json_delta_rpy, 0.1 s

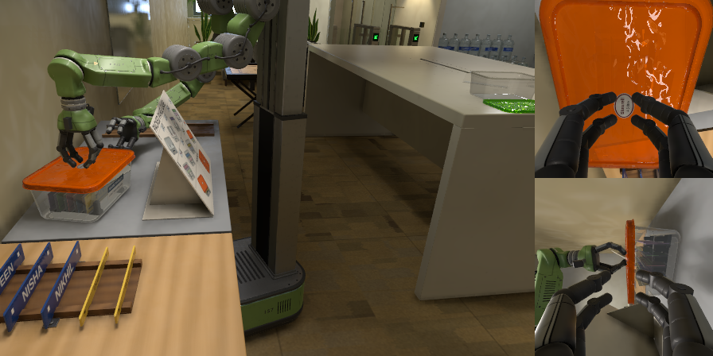R 531 105 973, 51 86 0, 0 0 -100, 34, tips 19 -25 147, 18 25 147, -18 25 147, -18 -26 146. L 638 281 978, 1 1 -100, -86 51 0, 20, tips 19 18 146, 18 -18 146, -18 -17 147, -18 19 147. Base. Camera 627 1438 1410, -40 -82 -41, -90 43 3

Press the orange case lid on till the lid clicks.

{"left": {"position": {"x": 0.0, "y": -0.2, "z": -2.1}}}
